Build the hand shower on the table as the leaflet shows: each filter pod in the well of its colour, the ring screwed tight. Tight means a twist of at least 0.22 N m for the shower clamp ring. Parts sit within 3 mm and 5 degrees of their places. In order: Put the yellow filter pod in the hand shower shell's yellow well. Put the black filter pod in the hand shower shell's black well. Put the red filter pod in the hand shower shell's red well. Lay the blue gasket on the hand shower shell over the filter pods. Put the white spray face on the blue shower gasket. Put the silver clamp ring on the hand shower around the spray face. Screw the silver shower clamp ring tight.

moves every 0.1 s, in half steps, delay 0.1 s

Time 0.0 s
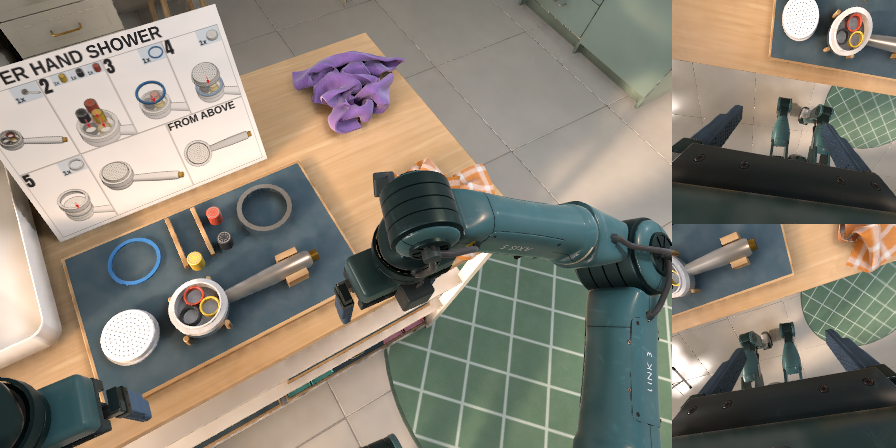C561 R520635297500600500591500541110e588614303 L438631257500600500591500542110e392608208

hold
B501499499
B502495498
B504490496
B505485493
B507481490
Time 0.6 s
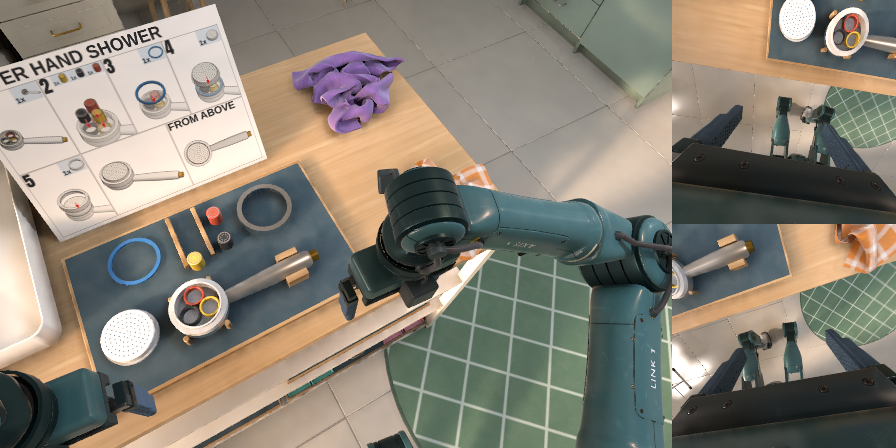C561 R523635300500600500591500541110e592614305 L441631260500600500591500541110e396608213

B509477488
B510473487
B511470486
B512467485
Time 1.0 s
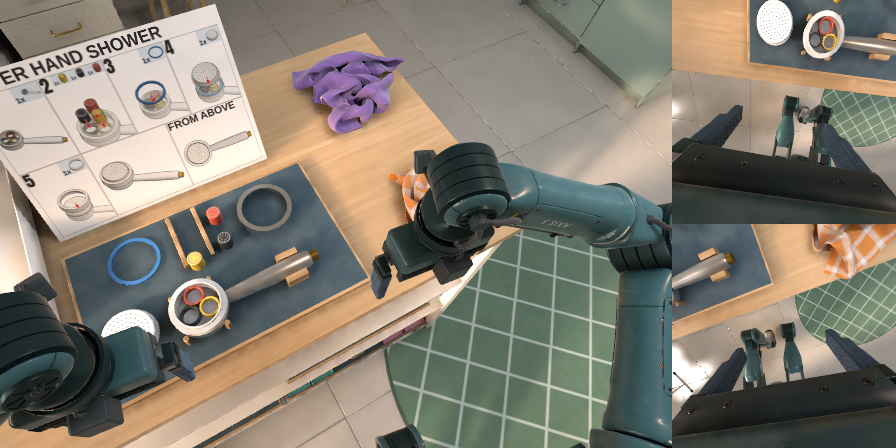C561 R535635307500600500593500537110e605614310 L452631271500600500593500537110e405608226

B513465483
B514464482
B514463482
B514463482
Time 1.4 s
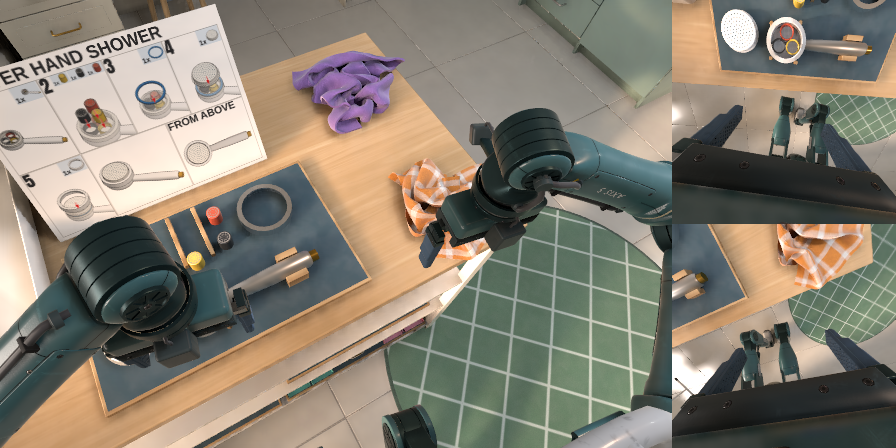C561 R553635318500600500595500532110e623614317 L468631286500600500595500532110e419608244

B513464483
B513465483
B512467484
B512469485
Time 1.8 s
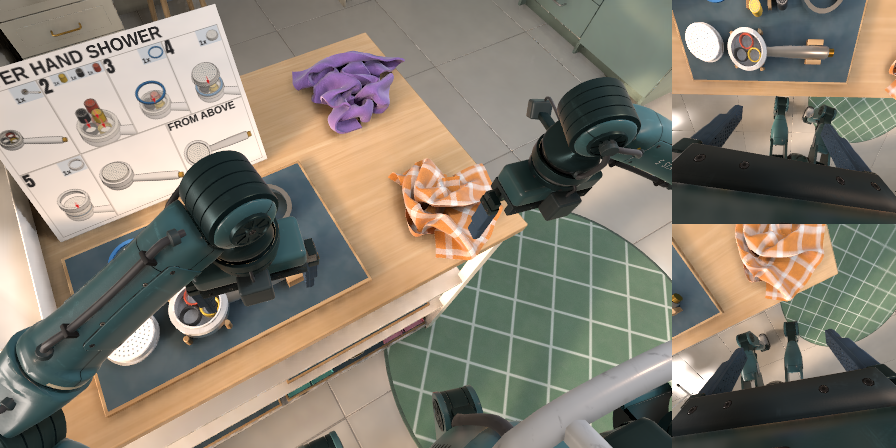C561 R570635327500600500596500528110e637614322 L483631299500600500596500528110e431608257

B511472487
B509476488
B507480490
B506485492
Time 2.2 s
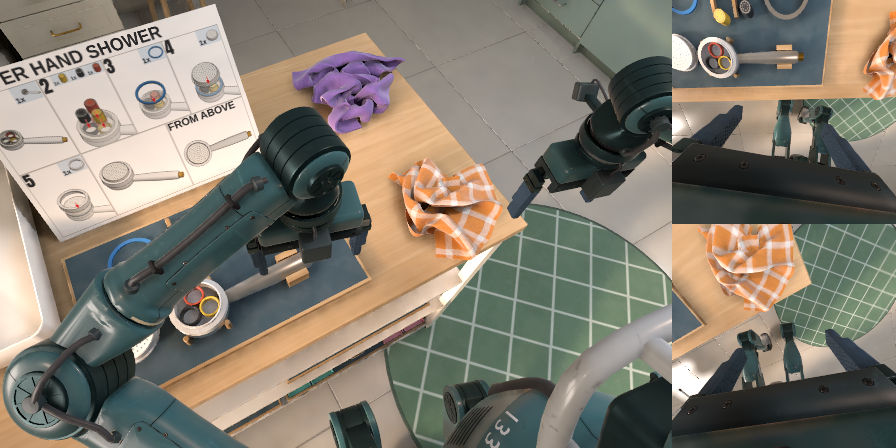C561 R586635335500600500597500523110e655614327 L499631311500600500597500524110e445608272

B504489495
B503494497
hold
hold
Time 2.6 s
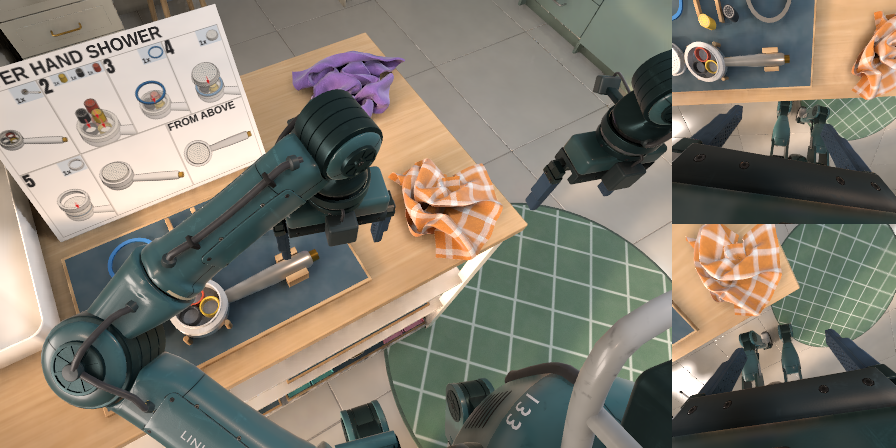C561 R591635337499600500598500522110e658614328 L503631314500600500598500522110e448608276

hold
hold
hold
hold
L483510504500502500460e490502485
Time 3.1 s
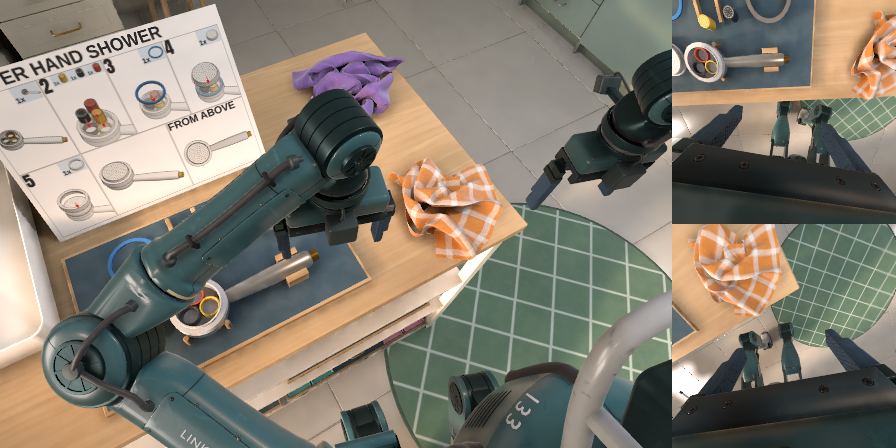C561 R591635337500600500598500522110e658614328 L503631314500600500598500522110e448608275

L461522510500504500460e483496468
L439532515500504500460e474496451
L425540520500506500460e471502445
L416546522500508500460e474514451
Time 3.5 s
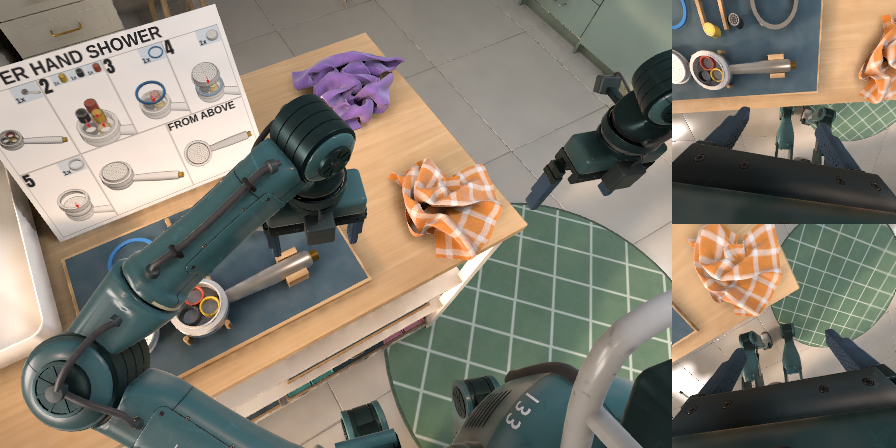C561 R591635337500600500598500522110e658614328 L493636317500600500598500519083e443608266

L415548524502508499461e479524460
L415548524500508500500
L415548524501508502500
L415548524501508502500
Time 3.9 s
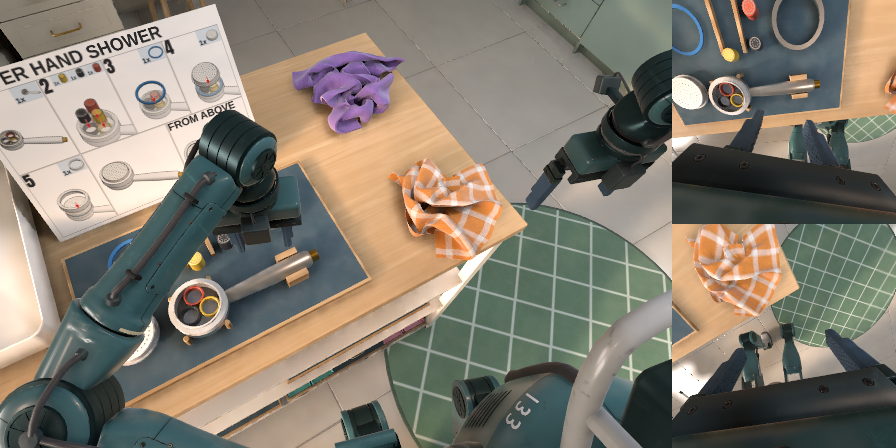C561 R591635337500600500598500522110e658614328 L474647322501600499599500513047e439614259

L415548524501508502500
L415548524500508500500
L416550522500506500500
L425560520501506502500
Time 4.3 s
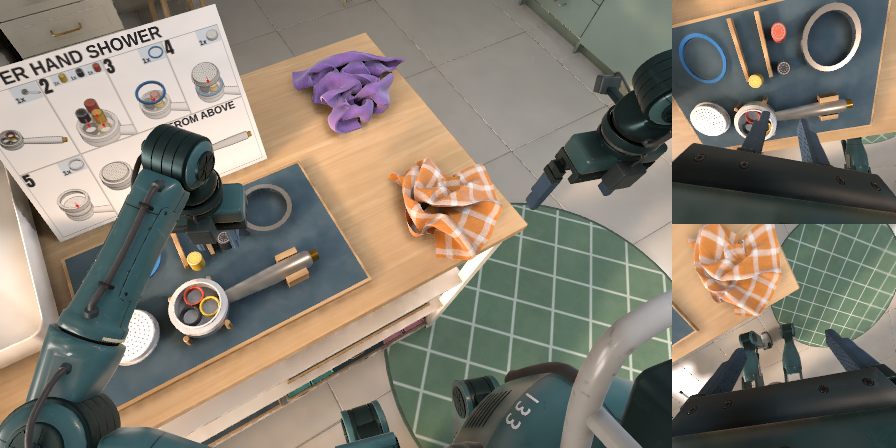C561 R591635337500600500598500522110e658614328 L455658327501600499600499507039e437619256

L439566518501508502500
L462560511501506502500e499512498
L485548505501504502500e499506498
L496526501
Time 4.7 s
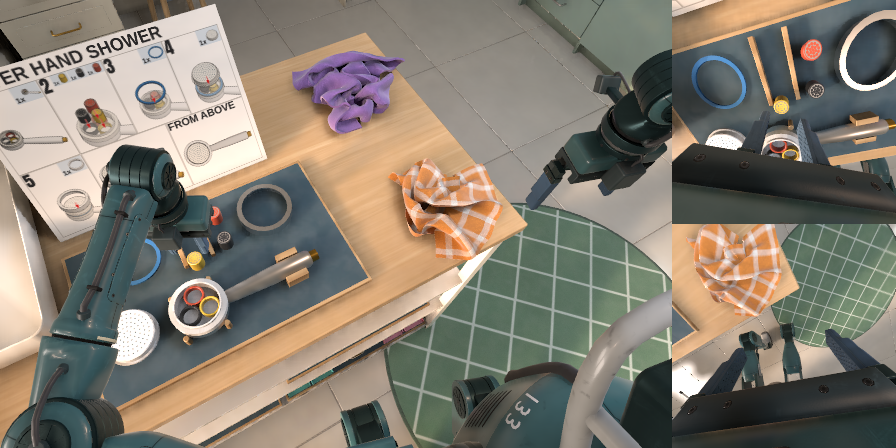C561 R591635337500600500598500522110e658614328 L444671330500600499600500502039e437622255

hold
hold
hold
hold
L501518502
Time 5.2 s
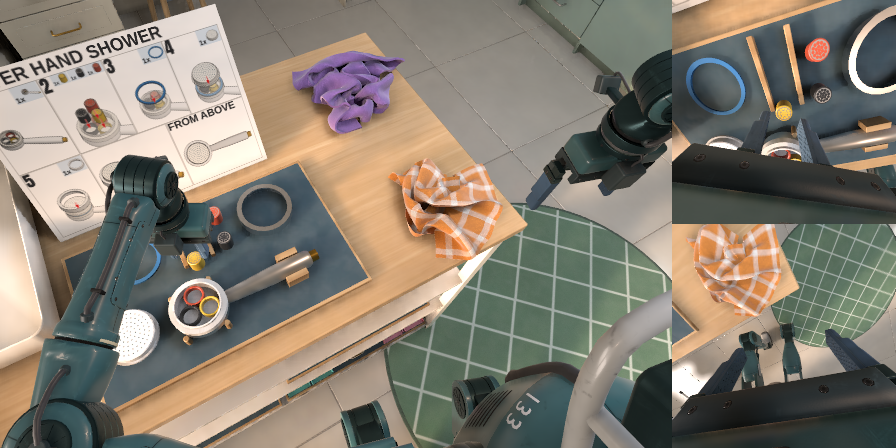C561 R591635337500600500598500522110e658614328 L444673330500600500600500502039e437622255

L500536503
L498538501
L500528500
L500514500
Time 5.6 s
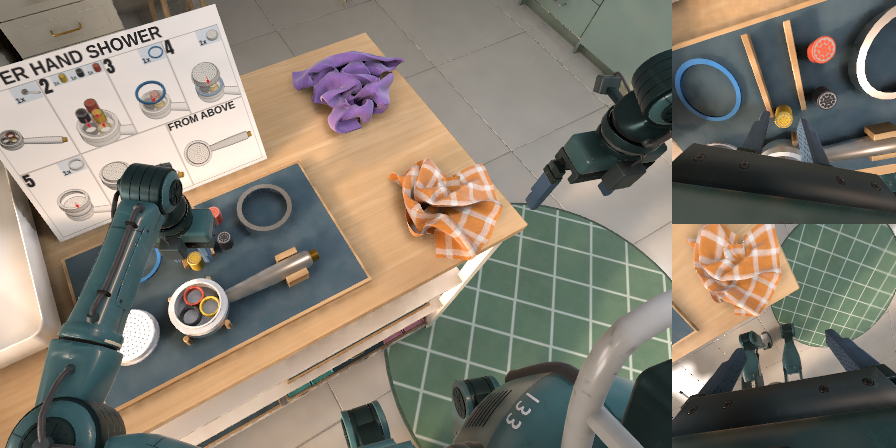C561 R591635337500600500598500522110e658614328 L444680330500600500600500502039e437624255

hold
hold
hold
L500500500500500500481
hold
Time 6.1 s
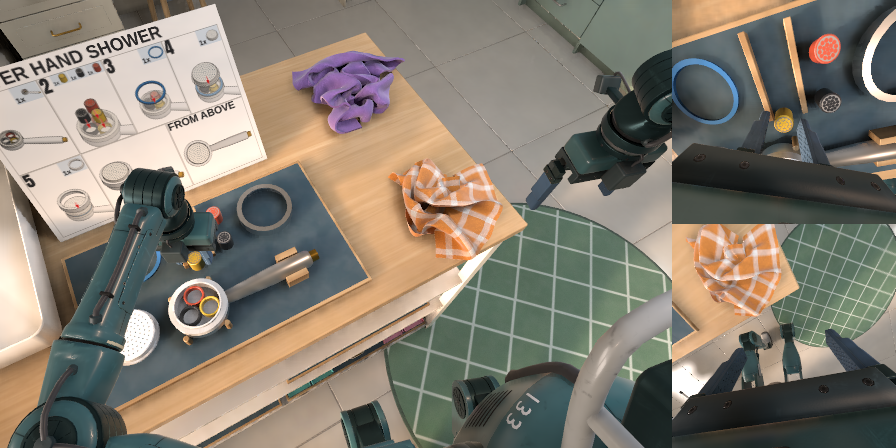C561 R591635337500600500598500522110e658614328 L444681330500600500600500502038e437625255

hold
hold
hold
hold
L500488500
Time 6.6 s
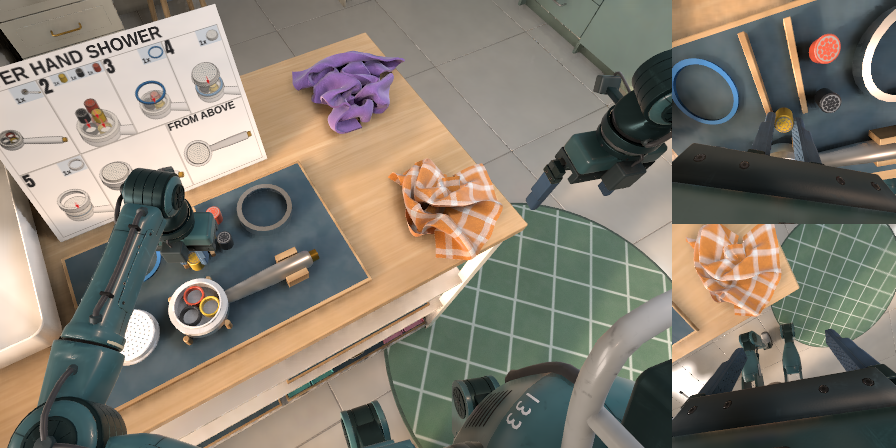C561 R591635337500600500598500522110e658614328 L444681330500600500600500502025e437625255

L500468500
L502442496500504500500
L505416490500510500500
L514416470500514500500
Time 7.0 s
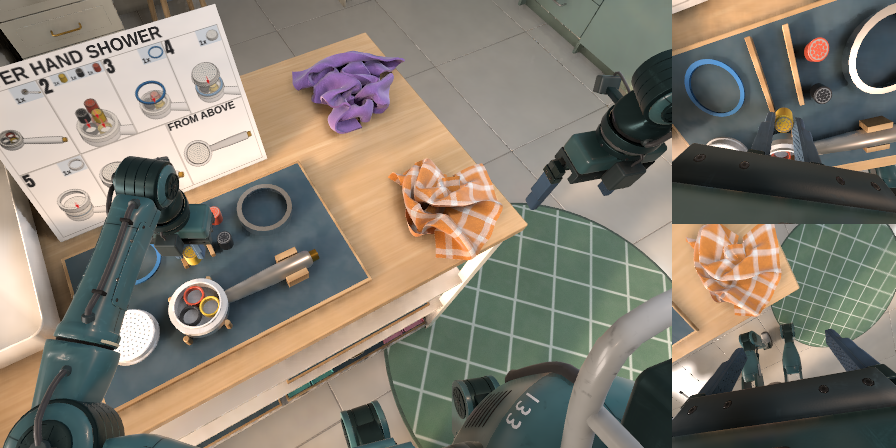C561 R591635337500600500598500522110e658614328 L444669329500600500600500498025e437622254

L527436440499516498500
L536468419499516498500
L540498412499516498500
L534522426499514498500
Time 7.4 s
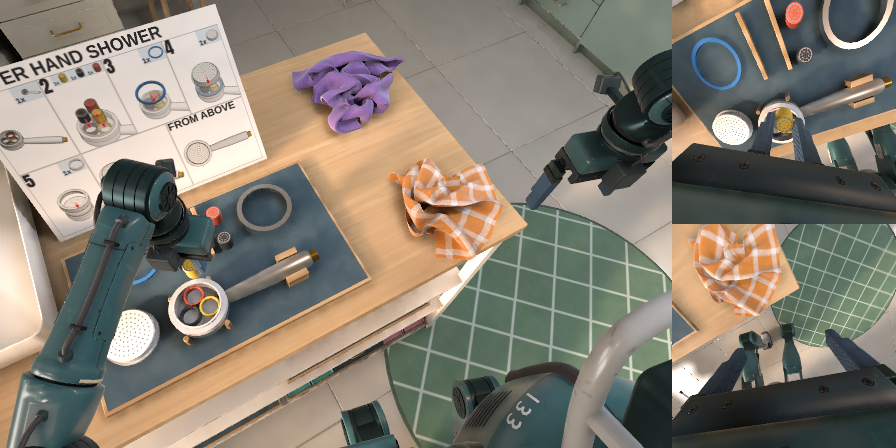C561 R591635337500600500598500522110e658614328 L451660314500600501599500486025e435622242

L520538453499510498500
L509534479499506498500
L503518495
hold
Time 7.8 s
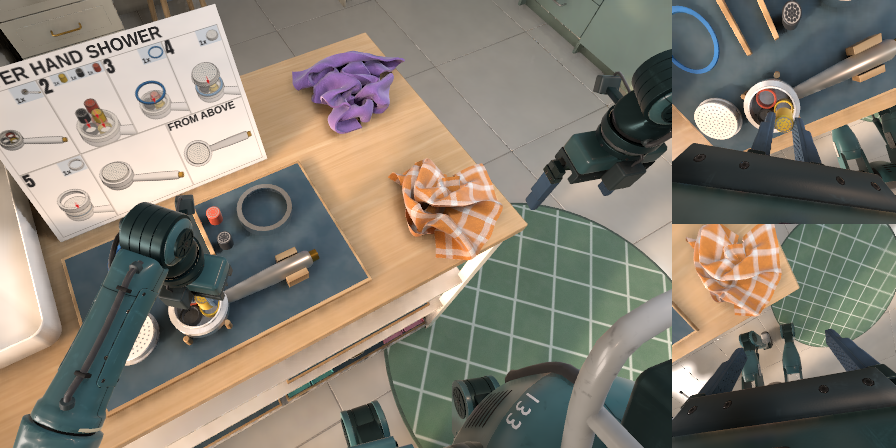C561 R591635337500600500598500522110e658614328 L454666307501600500598499481025e434623236

hold
L500516500498500501500
L500528503500500503500
L500524503
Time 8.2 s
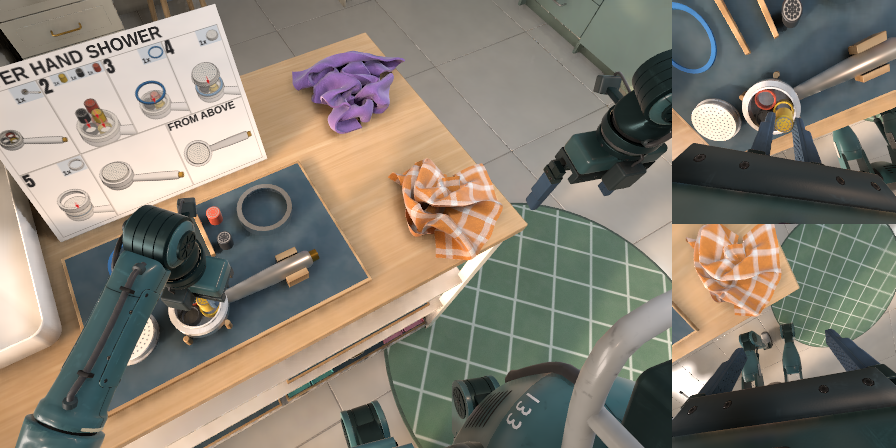C561 R591635337500600500598500522110e658614328 L454669307500600500598500481025e434624236

L500516500
L500516500
L500518500
L500512500
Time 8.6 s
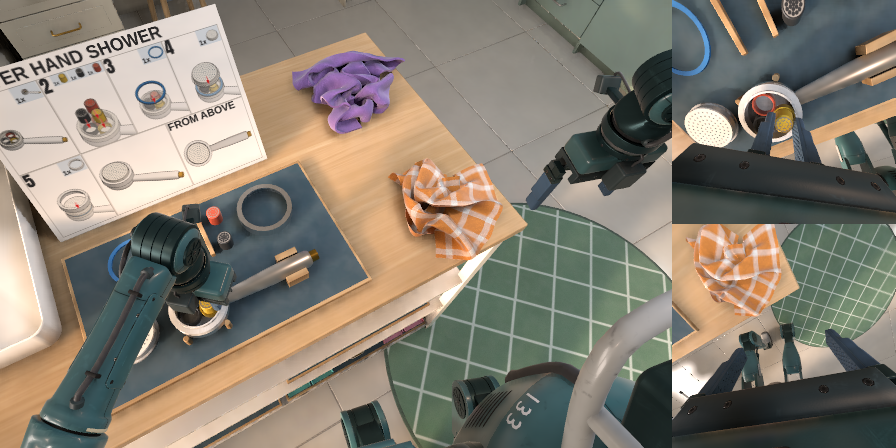C561 R591635337500600500598500522110e658614328 L454673307500600500598500481025e434625235

hold
hold
hold
L500500500500500500514
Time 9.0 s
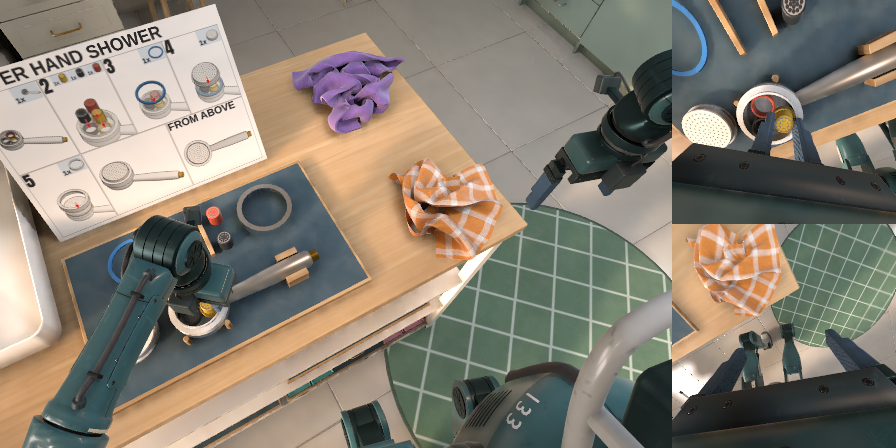C561 R591635337500600500598500522110e658614328 L454674307499600500598501481025e434625235

L500500500500500500510
hold
hold
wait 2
L500480500500502500504
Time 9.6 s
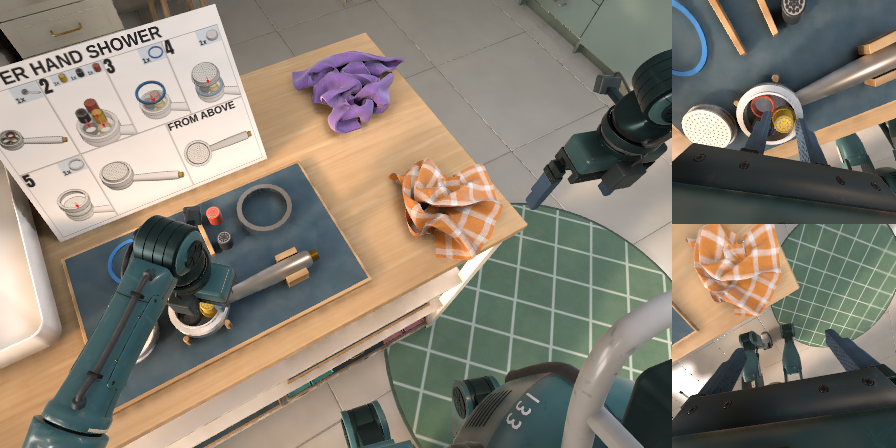C561 R591635337500600500598500522110e658614328 L454674307499600500598501481035e434625235

L501458507
L501452538500506500500e504482544
L505458573500512500500e507476573
L504476594500516500500e513480589
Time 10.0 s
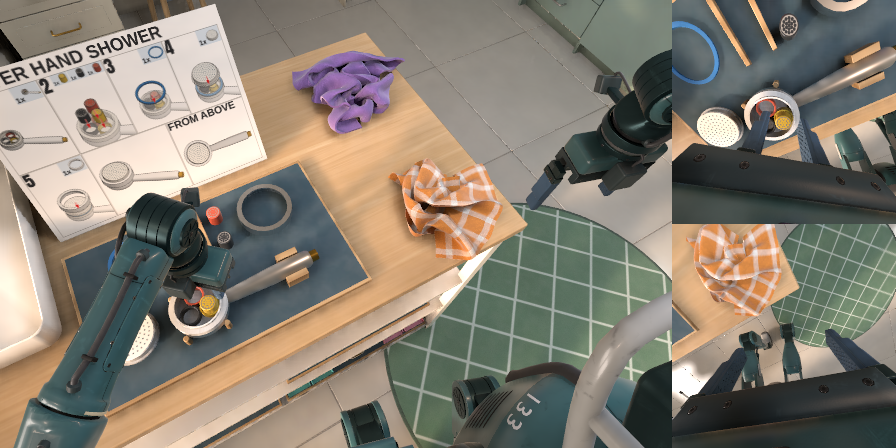C561 R591635337500600500598500522110e658614328 L455665316500600500597500476039e435621244

L504494600500516500500e520488594
L506514598500516500500e526494591
L505532588500514500500e527500577
L503544558501512502500
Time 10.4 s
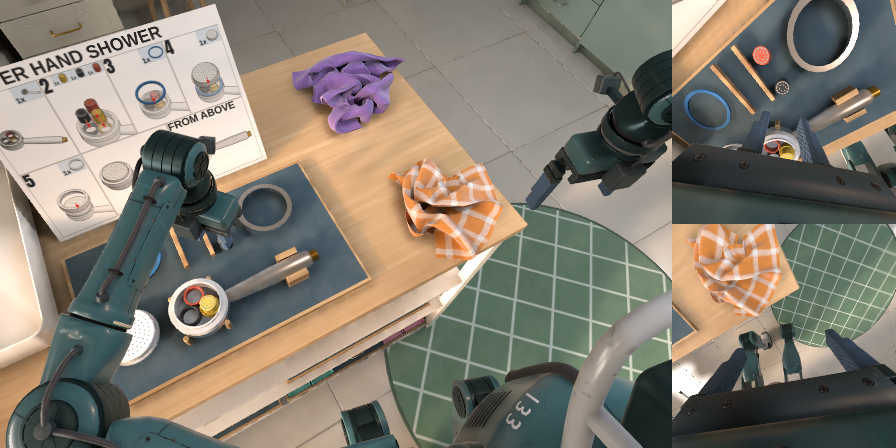C561 R591635337500600500598500522110e658614328 L456666334500600499594500465039e439620260

L501546526503508500500
L500530506
hold
hold
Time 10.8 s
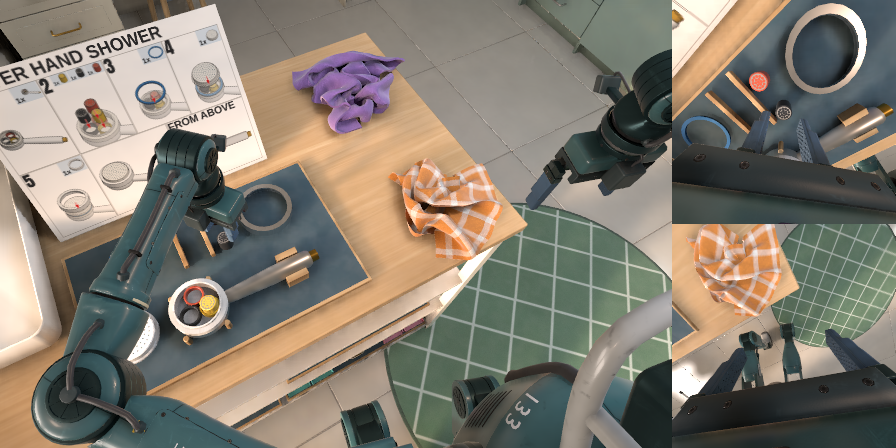C561 R591635337500600500598500522110e658614328 L456673340500600500592500461039e441622266

hold
L498520501
L500538503501502502500
L500538500
L502528499500500500500
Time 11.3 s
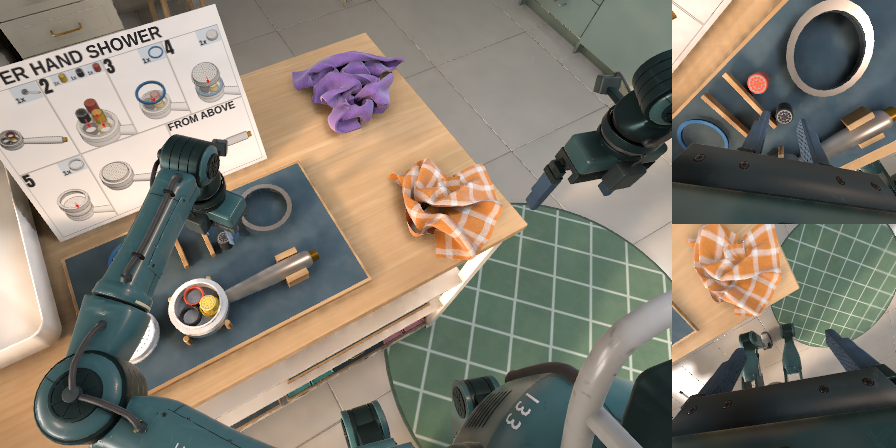C561 R591635337500600500598500522110e658614328 L456677340500600500592501461039e441623266

L500514500
hold
hold
hold
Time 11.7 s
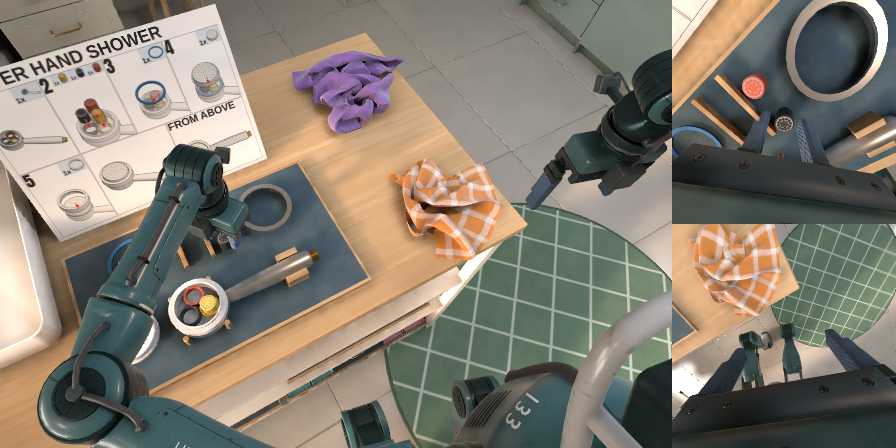C561 R591635337500600500598500522110e658614328 L456681340500600500592501461039e441624266

L500500500500500500481
hold
hold
hold
hold
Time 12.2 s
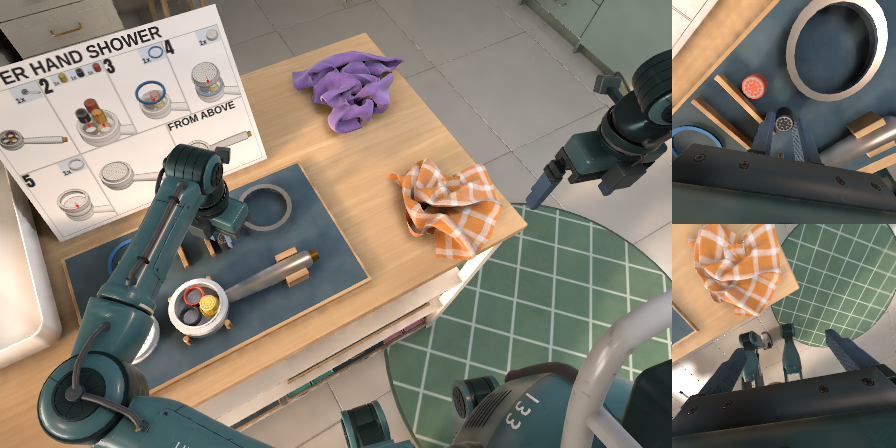C561 R591635337500600500598500522110e658614328 L456681340500600500592501461025e441624266

hold
L500488500
L500466500
L499440496500502500500
L498414489500506500500
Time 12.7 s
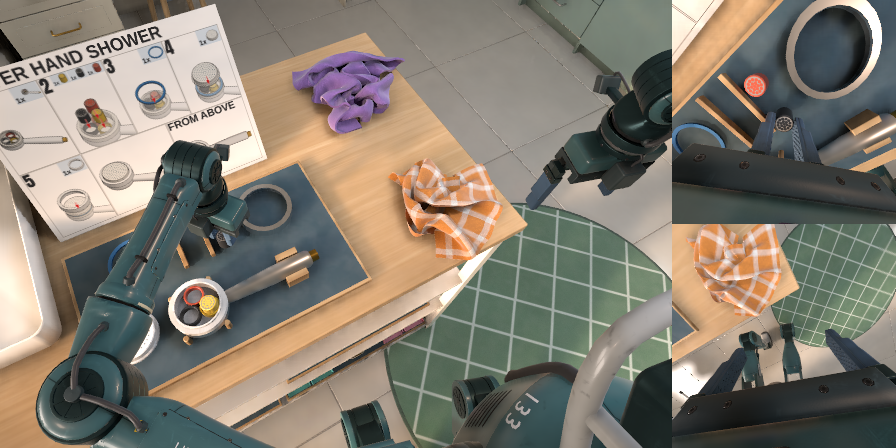C561 R591635337500600500598500522110e658614328 L456677340500600501592501461025e441624266

L494416466498508501500
L485438434498508501500
L475466410499508498500e475492422
L473486402499508498500
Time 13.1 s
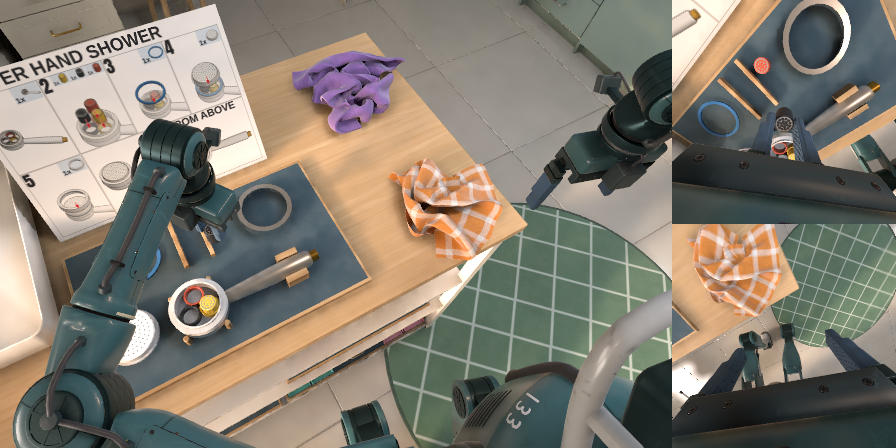C561 R591635337500600500598500522110e658614328 L453660330499600501589501455025e437619255

L475502397499508498500
L475514397497508500500
L479526418497508500500
L488538449499506498500
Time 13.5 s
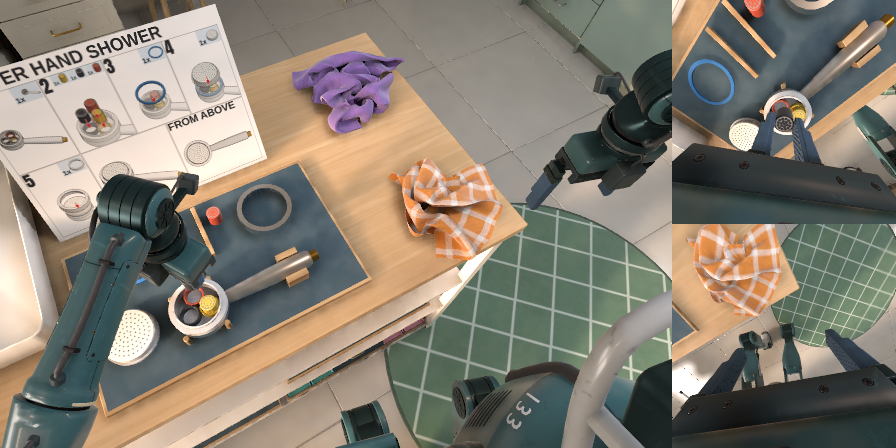C561 R591635337500600500598500522110e658614328 L448660310499600500587501451025e434621238

L494534478
L496518493
L499504498
hold
